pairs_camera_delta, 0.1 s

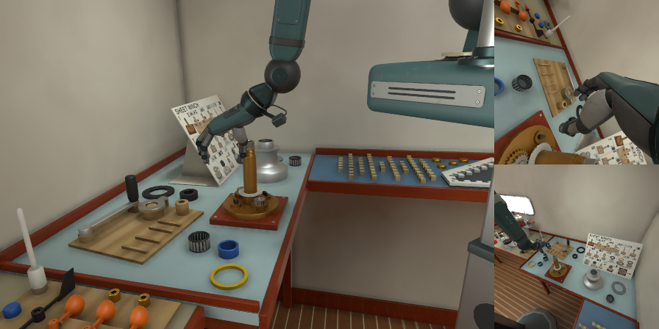R -57 -16 796, -9 81 57, -99 -4 -9, 64, tips 15 7 125, 21 86 125, 4 86 125. Base. Camera 408, -4 -95 -30

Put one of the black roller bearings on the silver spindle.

position x=-25 y=+60 z=-26 rotation rx=+7.1 ry=-12.5 rz=-3.5 grip=-1 thumb thumb_x=+0 thumb_y=+0 thumb_z=+0 index index_x=+0 index_y=+1 index_z=+0 middle middle_x=+0 middle_y=+0 middle_z=+0 | base forward=+0 left=+0 turn_left=+0.0
